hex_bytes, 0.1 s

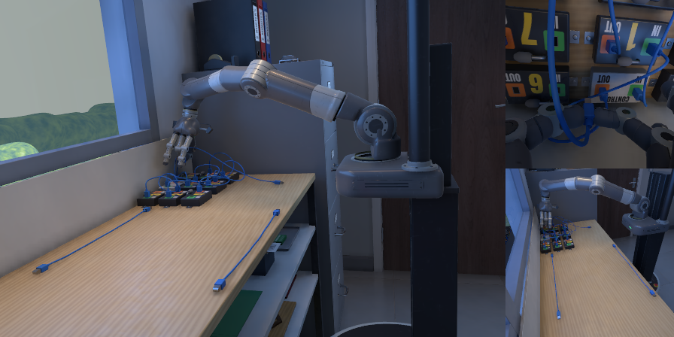R -302 269 1664, -24 97 -8, -25 -14 -96, 6, tips 0 -17 158, 30 94 176, 0 13 159, -30 95 176. Base. Camera 378, -2 19 98, 100 9 0

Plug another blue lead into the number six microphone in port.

7CB75F857800800800FFF800800800800800800800800800800800800800800800
